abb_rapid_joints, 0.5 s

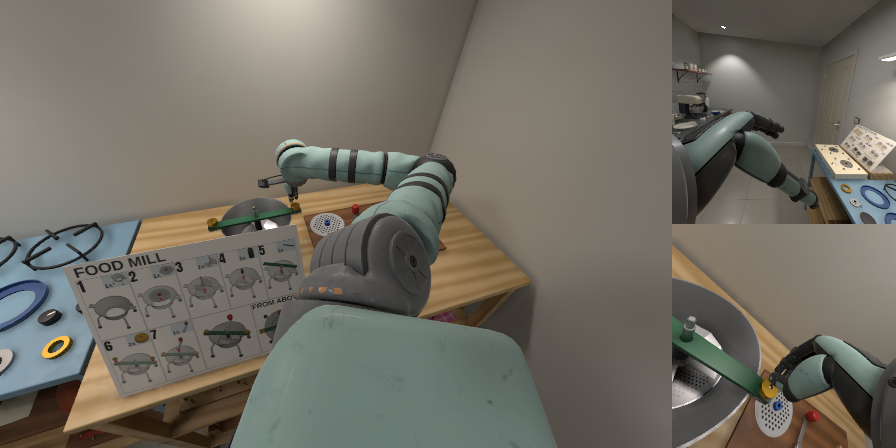R joints -47 70 41 118 72 -93 103, 232 -624 188, 0 0 -100, 36 -93 0, 3, tips 19 37 100, 17 52 105, 3 52 104. L joints 29 123 18 133 -122 70 -71, 389 249 585, 70 -47 -54, -67 -69 -27, 81, tips 13 10 103, 18 -89 104, 3 -89 105. Torso joints 355. Base. Head -80 43. Camera 20 -82 631, 10 -72 -69, -98 -17 3
T_ROB_R: MoveAbsJ [-46.6,70.2,40.7,117.6,72.3,-92.6,102.8], vmax, fine, tool0;
T_ROB_R: g_MoveTo 2.9;
T_ROB_R: Set_thumb [19.1,36.5,100.5];
T_ROB_R: Set_index [17.1,52.2,104.5];
T_ROB_R: Set_middle [2.9,51.9,104.0];
T_ROB_L: MoveAbsJ [28.6,122.5,17.8,133.3,-122.0,69.6,-71.4], vmax, fine, tool0;
T_ROB_L: g_MoveTo 80.6;
T_ROB_L: Set_thumb [12.7,10.3,103.3];
T_ROB_L: Set_index [17.8,-89.0,104.3];
T_ROB_L: Set_middle [3.4,-89.5,105.3];
Set_torso [355.1];
Set_base [0.0,0.0,0.0];
Set_head [-80.0,43.2];

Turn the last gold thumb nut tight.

T_ROB_R: MoveAbsJ [-47.6,62.4,48.2,105.8,98.2,-66.7,14.6], vmax, fine, tool0;
T_ROB_R: g_MoveTo 38.6;
T_ROB_R: Set_thumb [13.1,13.3,104.7];
T_ROB_R: Set_index [17.6,64.9,105.4];
T_ROB_R: Set_middle [3.0,64.0,105.1];
T_ROB_L: MoveAbsJ [28.3,122.7,17.9,133.2,-121.9,69.3,-71.3], vmax, fine, tool0;
Set_base [0.1,0.0,0.0];
